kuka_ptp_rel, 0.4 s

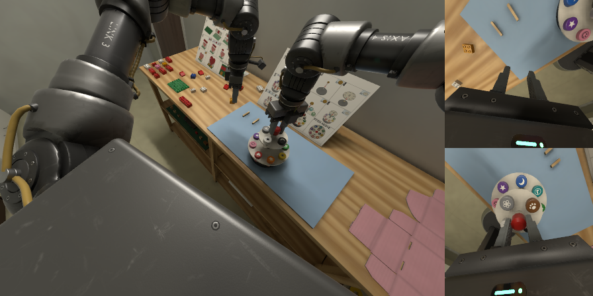R joints 111 -12 -111 75 -71 26 -50, 518 64 185, 0 0 -100, 74 -68 0, 29. L joints 117 26 -128 85 -66 26 -101, 596 281 193, 0 0 -100, -93 -38 0, 37. Torso joints 674. Camera 110 38 598, 47 30 -83, 54 -84 0

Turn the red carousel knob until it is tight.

R: PTP_REL {A1 -0.05, A2 0.27, A3 0.18, A4 0.40, A5 0.04, A6 -0.36, A7 46.38}
R: GRIP(20.0)
